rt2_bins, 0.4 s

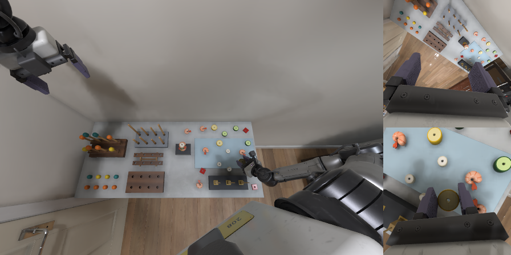R 155 -345 82, 66 6 -75, 9 -100 0, 41. L 593 134 637, 0 0 -100, 0 -100 0, 94. Base. Head -30 69. Camera 208 -28 926, 31 -18 -93, -50 -86 0

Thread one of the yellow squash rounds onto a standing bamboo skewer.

0 100 147 186 129 126 118 150 128 128 128 128 128 128 0 128 128 128 128 128
